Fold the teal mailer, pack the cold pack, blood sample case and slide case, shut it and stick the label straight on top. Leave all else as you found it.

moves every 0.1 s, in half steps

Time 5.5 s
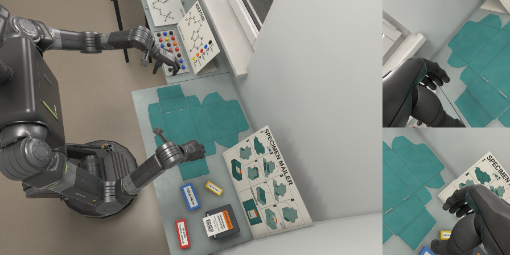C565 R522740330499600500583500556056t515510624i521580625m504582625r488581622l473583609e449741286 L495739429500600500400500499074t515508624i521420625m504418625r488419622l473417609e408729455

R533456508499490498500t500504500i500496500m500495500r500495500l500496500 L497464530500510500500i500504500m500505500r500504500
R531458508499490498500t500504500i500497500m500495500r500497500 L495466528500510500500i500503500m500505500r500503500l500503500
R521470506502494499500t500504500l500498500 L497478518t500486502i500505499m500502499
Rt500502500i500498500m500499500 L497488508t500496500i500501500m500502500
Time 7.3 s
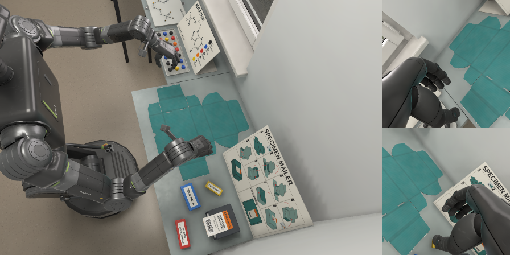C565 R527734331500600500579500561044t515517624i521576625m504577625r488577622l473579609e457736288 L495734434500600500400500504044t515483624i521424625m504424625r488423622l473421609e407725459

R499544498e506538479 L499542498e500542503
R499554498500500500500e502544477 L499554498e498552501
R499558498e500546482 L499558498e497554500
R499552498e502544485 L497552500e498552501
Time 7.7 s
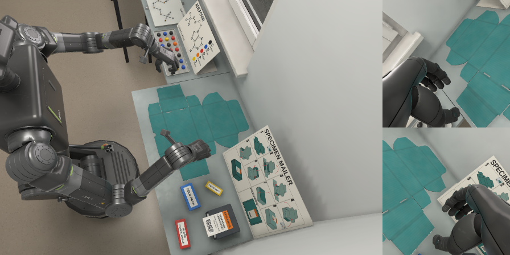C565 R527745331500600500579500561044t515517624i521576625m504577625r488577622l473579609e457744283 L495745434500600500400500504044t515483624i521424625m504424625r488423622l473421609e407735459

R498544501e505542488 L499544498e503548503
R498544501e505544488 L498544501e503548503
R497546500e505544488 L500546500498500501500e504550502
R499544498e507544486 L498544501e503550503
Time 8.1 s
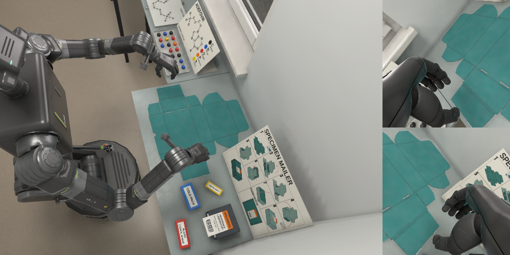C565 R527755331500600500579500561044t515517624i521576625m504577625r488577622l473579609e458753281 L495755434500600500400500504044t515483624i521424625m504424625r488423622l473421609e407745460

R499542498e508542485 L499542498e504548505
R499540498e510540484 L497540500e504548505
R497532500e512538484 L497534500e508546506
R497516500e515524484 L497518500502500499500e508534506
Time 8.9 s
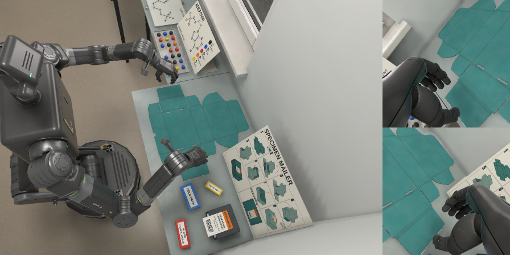C565 R527764331500600500579500561044t515517624i521576625m504577625r488577622l473579609e461761276 L495763434500600500400500504044t515483624i521424625m504424625r488423622l473421609e409756461

hold
R531524518506500489500 L536524505499500487500
R566548536516500478500 L573548511498502473500
R583566547520500474500 L595566515497502466500
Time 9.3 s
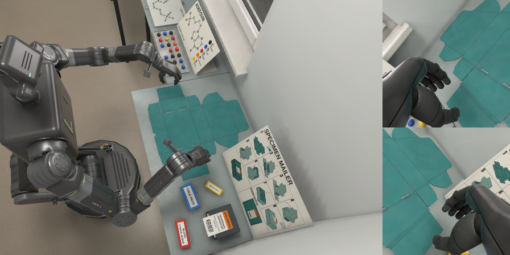C565 R533768335506600505579492561044t515517624i521576625m504577625r488577622l473579609e460763278 L502768435508600500400508505044t515483624i521424625m504424625r488423622l473421609e409758459

R586566547520500472500 L598566515498500464500
R586566547522502470500 L598566515498500464500
R581566544522502470500 L593566515498500464500
R559560531519502473500 L569560512498500467500
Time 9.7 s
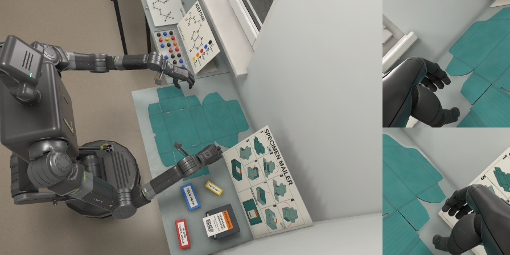C565 R551781344523595519576470558044t515517624i521576625m504577625r488577622l473579609e458767286 L522781438529596498405529505044t515483624i521424625m504424625r488423622l473421609e410763452

R536556519514500477500 L542554506500500473500
R522550513513500481500 L524550503500500476500
R516546510512500484500 L520546501500500479500
R511532506508500488500 L513530502498500486500
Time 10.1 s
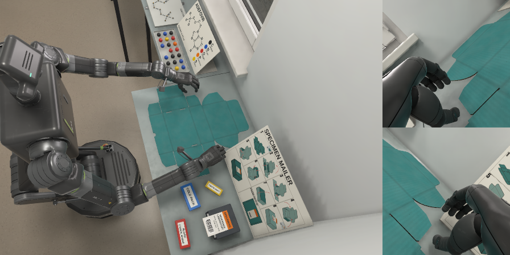C565 R557791348535590527571456554044t515517624i521576625m504577625r488577622l473579609e455770288 L529791439544590497411544505044t515483624i521424625m504424625r488423622l473421609e409766448

L506512500
hold
hold
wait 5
R499500498
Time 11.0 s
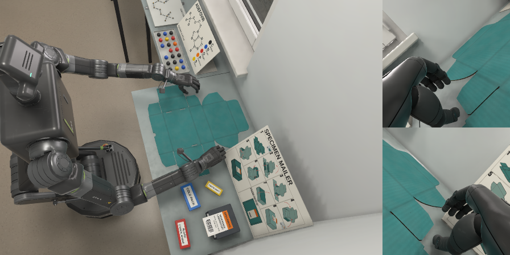C565 R558793348538588528570453554044t515517624i521576625m504577625r488577622l473579609e454771288 L530793439547588497412547505044t515483624i521424625m504424625r488423622l473421609e409767447

R499504498 L499504498
R499508498 L499508498
R497510500 L497512500
R498512501 L497512500
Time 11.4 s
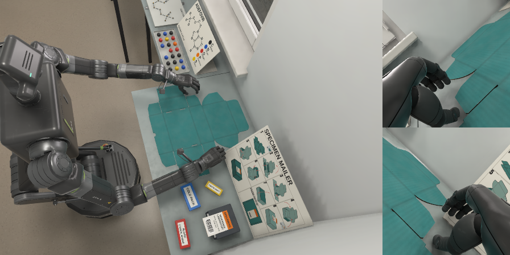C565 R558795348538588528570453554044t515517624i521576625m504577625r488577622l473579609e454771288 L530794439547588497412547505044t515483624i521424625m504424625r488423622l473421609e409767447

R498510501 L497512500
R497496500 L499498498
R498496501 L500496500
hold
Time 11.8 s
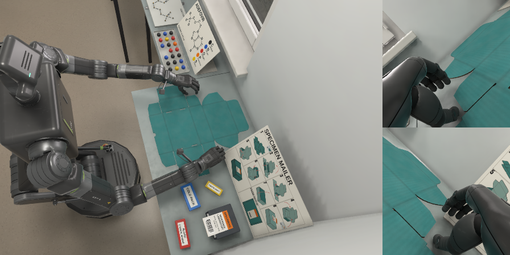C565 R558795348538588528570453554043t515518624i521576625m504577625r488577622l473579609e454771288 L530795439547588497412547505042t515481624i521424625m504424625r488423622l473421609e409767447

hold
hold
Lt500501500
R497498500 L497498497
R490498504501502502500 L492500491502498499500
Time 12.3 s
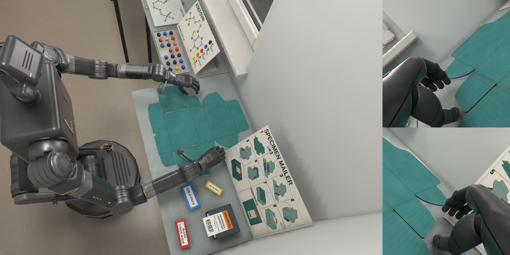C565 R558795348538588528570453554043t515518624i521576625m504577625r488577622l473579609e454771288 L530795439547588497412547505043t515482624i521424625m504424625r488423622l473421609e409767447

R478500506 L486500483
R467500502 L473500484
R458500497t500498500 L461500489
R447500493 L445500492
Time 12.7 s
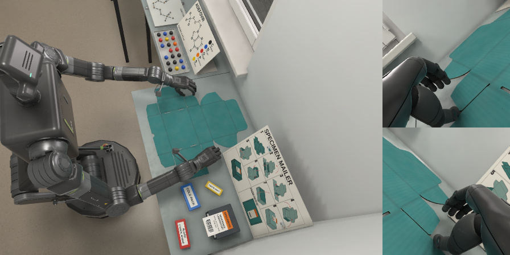C565 R552795348537588528571453553043t515518624i521576625m504577625r488577622l473579609e449773288 L525795436547588498412547504042t515481624i521424625m504424625r488423622l473421609e404770445

R432500493 L434500491
R421498489 L421500489t501503501
R413500483 L415500484
R412500478 L412500478
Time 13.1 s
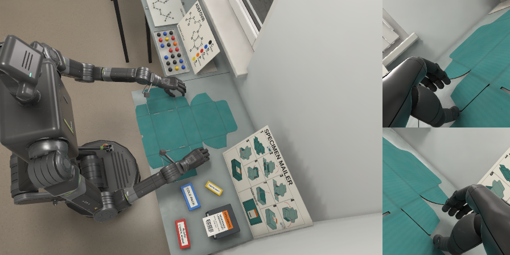C565 R536795346538588528571453553043t515518624i521576625m504577625r488577622l473579609e437778283 L510795433547588498412547504042t515481625i521424625m504424625r488423622l473421609e391774446

R415500479t500497500 L413500480t500504500
R418500492 L418500492
R426500506e432514501 L426500503t500505500
R433500508t501498501 L433502505t500504500
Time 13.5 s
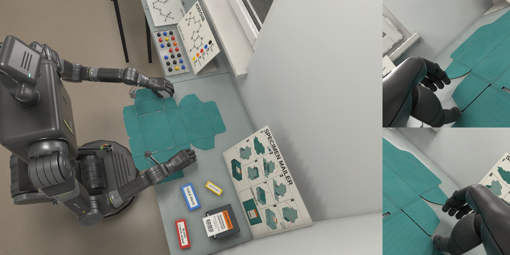C565 R521795344538588528571453553044t514517624i521576625m504577625r488577622l473579609e423781279 L494794432547588498412548504044t515483624i521424625m504424625r488423622l473421609e375775446

R442500500 L441502499500500500500
R449500497 L448502495
R459502496 L458502494
R476502497 L476502497
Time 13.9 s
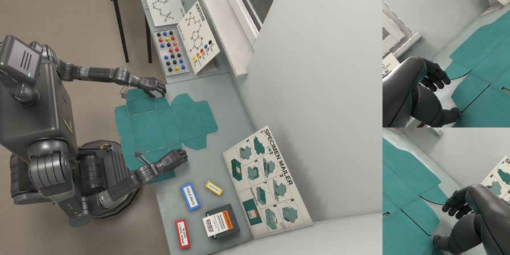C565 R511795344538588528571453553044t515518625i521576625m504577625r488577622l473579609e413782278 L484795431548588498412548504044t515483624i521424625m504424625r488423622l473421609e365774446

R492500499 L492502499
R500502500
Rt501498500
Lt500503501
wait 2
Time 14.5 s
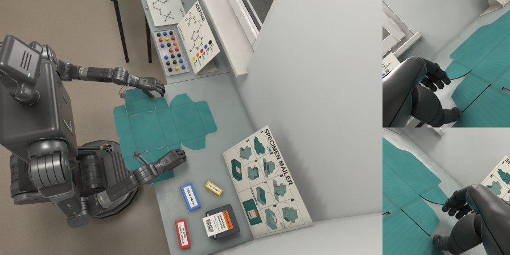C565 R511795344537588528571453553043t515518625i521576625m504577625r488577622l473579609e412781277 L484794431547588498412548504044t515483625i521424625m504424625r488423622l473421609e363774447

R503482500 L502488499
R503454500t502497499 L502468499m500499500
R507442508501498502500t501496499i500503500m500502500r500502500l500503500 L485464495494496505500t500504499i500498500m500498500r500498500l500498500
R510460518502494509500t499500500i500501500m500501500r500501500l500501500 L457480490484488512500t500499499i500499500r500499500l500499500
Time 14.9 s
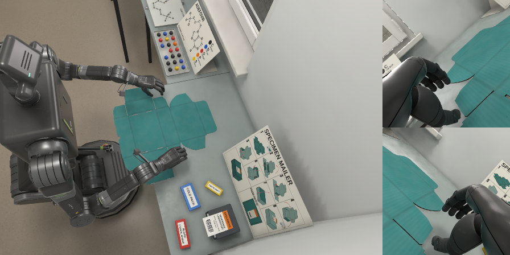C565 R511787344536589529571454554048t516514624i521578625m504578625r488578622l473580609e414781278 L481790430545589497411546501048t515486625i521423625m504423625r488422622l473420609e364774447

R515478527505492514500t499497500i500505500m500505500r500505500l500505500 L435500483475484520500t500501499i500496500m500497500r500497500l500496500
R518484530504492517500t499500500i500501500m500501500r500501500l500501500 L425506481472482522500t500499500i500498500m500499500r500499500l500499500
R519486531504492517500t500495500i500506500m500506500r500506500l500504500 L425506478473482524500t500503500i500496500m500496500r500496500l500496500
R519486531503492516500t500500501i500501500m500501500r500501500 L425508481473482524500t500501500i500499500m500499500r500499500l500499500
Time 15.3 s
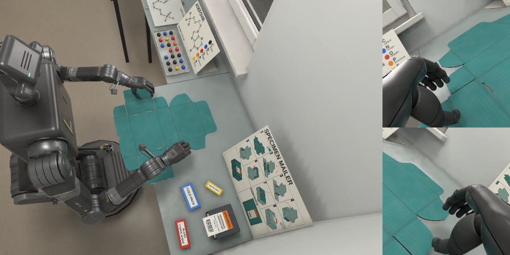C565 R514784350524591533572460556055t515512624i521582625m504582625r488582622l472584609e425781280 L466791426534593485406531483052t515487624i521420625m504419625r488419622l472417609e354774442

R518486530503492516500t500495500i500505500m500505500r500505500l500506500 L426508479473482524500t500505500i500495500m500495500r500495500l500496500
R518484530504492517500t500499500i501500500m500501500r499500500l500503500 L425510481473482524500l500497500
R518484530506490516500t500494500i500505500m500505500r500505500l500504499 L444506485480486517500i500497500
R518486530506490516500t500494500i500505500m500505500r500506500l500503499 L472504492489492509500t500501500
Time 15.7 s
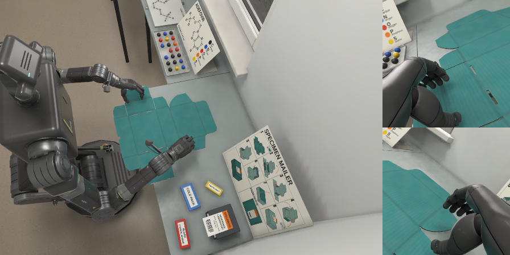C565 R517782356512592537573467560062t515508625i521585625m504586625r487586622l472589609e435779284 L453793422524593473406515469060t515491624i521416625m504416625r488415622l472413609e344773437

R514490522502494511500t500495500m500505500l500502499
R508494512501498507500
Ri500501500
Rl501499501 L500498500
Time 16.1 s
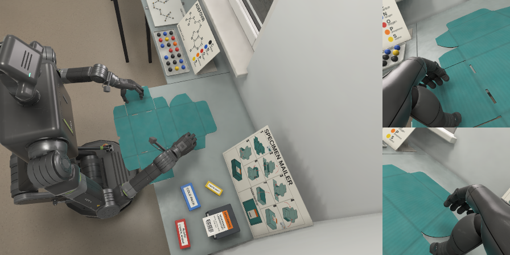C565 R518780359507592538573469561069t515504624i521589625m504589625r487590622l472590608e440778286 L453793422524593472406514468060t515491624i521416625m504416625r488415622l472413609e344773436

hold
Rl501499500
Rl500502499
R503502500 L503500500
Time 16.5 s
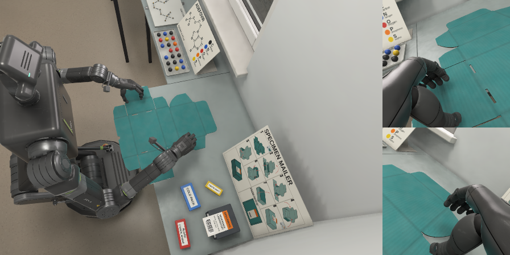C565 R518780359507592538573469561070t515504624i521589625m504589625r487590622l473590608e440778286 L453793422524593472406514469060t515491624i521416625m504416625r488415622l472413609e343773436

R506502500l500500501 L503502500
hold
Rl499500500
Rl499502499
hold
Rt501500500i500501500
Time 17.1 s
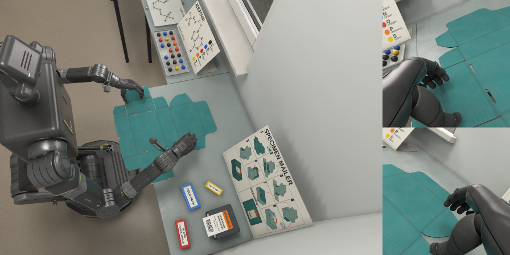C565 R518781359507592538573469561070t515504624i521589625m504589625r487590622l473588609e440778286 L453793422524593472406514469060t515491624i521416625m504416625r488415622l472413609e344773436

Rt519510501i501511498m500505501r500501500
Rt546535493i502528492m500522500r499511499l498507498
Rt554560476i504542481m500545491r498531494l494516493
Rt533574459i504537479m500551481r496540487l490526485
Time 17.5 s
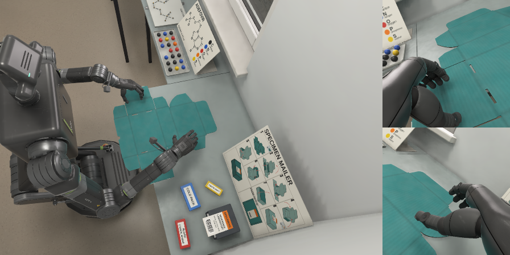C565 R518781359507592538573469561062t569548612i524625613m504624622r486612619l469598606e440778286 L453793422524593472406514469060t515491624i521416625m504416625r488415622l472413609e344773436

Rt496569456m500538478r497535483l490528478
Rt483543471i502509492r497523483l493518484
Rt485518489i501505495l497509491
Ri500494504m501497503r499504495l499501499
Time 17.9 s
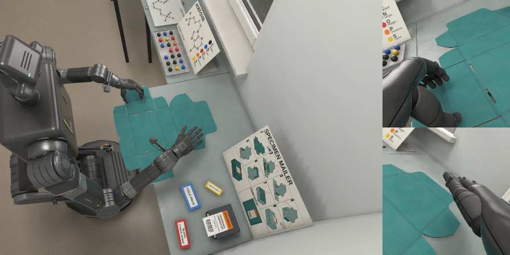C565 R518781359507592538573469561028t560602575i526640601m504651604r483642601l461619590e440778286 L453793422524593472406514469060t515491624i521416625m504416625r488415622l472413609e344773436

Rt501498502i498470512m501477514r501489507l500498501
Rt502496503i497451508m501454514r503465515l503481510
Rt504495503i498454497m500444503r503451507l506462508
Rt505496502i499473494r503454497l506459500
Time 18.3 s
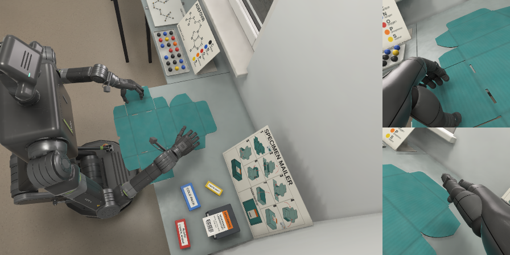C565 R518781359507592538573469561000t562598578i524587608m505596616r486598612l466590600e440778286 L453793422524593472406514469060t515491624i521416625m504416625r488415622l472413609e344773436

Rm500482495r502472493l504470492
Rt502498502i500496498m500493497
Rm500496498r500495498
R507500505
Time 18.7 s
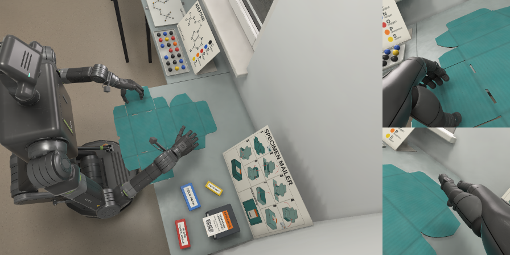C565 R518781359507592538573469561000t564596580i523581605m505585612r487579606l468569591e440778286 L453793422524593472406514469060t515491624i521416625m504416625r488415622l472413609e344773436

R532500528e525496531 L503506500
R560500551e549486553 L503510500
R575502565e561478564 L503514500
R578502565e569466546 L500514500
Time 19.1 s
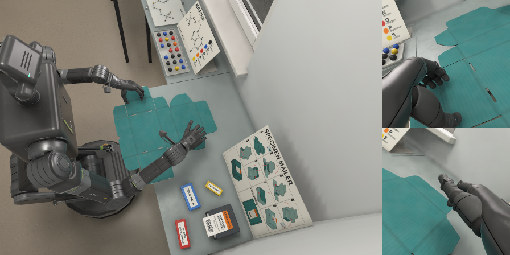C565 R529781368507592538573470561000t564596580i524580605m505584611r487578605l468569591e448775294 L453795422524593472406514469060t515491624i521416625m504416625r488415622l472413609e343773436

R576502563e571460539 L500510500500500497500
R579500564e574450531 L499506498502500496500
R578500565e573444535 L499504498502500496500
R578500565e576434532 L499504498502500496500
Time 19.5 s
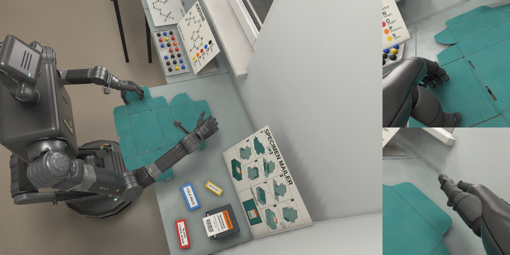C565 R542782380507592538573470561000t564596580i524580605m505584611r487578605l468569591e462766302 L453796422525593473406516469060t515491624i521416625m504416625r488415622l472413609e342773435

R576502563502500499500e573428538 L500504500502500496500
R577510558e560428554 L500504500502500496500
R565538544 L499506498500500494500
R549562529 L499506498500500494500
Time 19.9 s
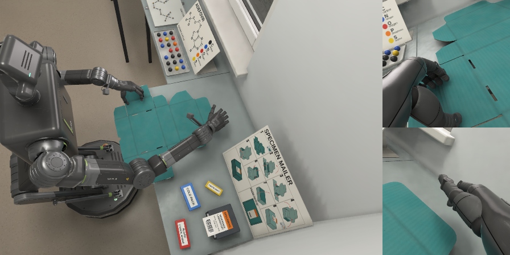C565 R558786392506592538573470562000t564596580i524580605m505584611r487578605l468569591e474752312 L453796422529592474407520469061t515491624i521416625m504416625r488415621l472413609e340772434

R527552513 L499506498502500496500
hold
R503504500
R500502497 Lt500499501r499500500
